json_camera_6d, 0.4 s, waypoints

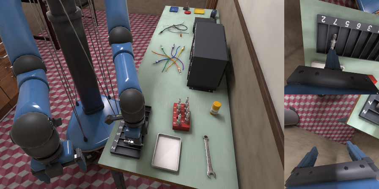R -227 231 537, 1 70 71, 95 -24 22, 94. L -17 177 693, 6 71 70, 24 -69 68, 0. Camera 662, -1 -70 -72
{"right": {"position": [-0.227, 0.231, 0.537], "rotation": [-0.326, -0.673, 0.664, 0.945, -0.238, 0.223], "gripper": 0.094}, "left": {"position": [-0.017, 0.177, 0.693], "rotation": [-0.969, -0.125, 0.212, 0.238, -0.695, 0.679], "gripper": 0.000}}

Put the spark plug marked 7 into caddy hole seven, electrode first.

{"right": {"position": [-0.227, 0.231, 0.537], "rotation": [-0.326, -0.673, 0.664, 0.945, -0.238, 0.223], "gripper": 0.094}, "left": {"position": [0.014, 0.184, 0.688], "rotation": [-0.972, -0.164, 0.171, 0.237, -0.696, 0.678], "gripper": 0.000}}
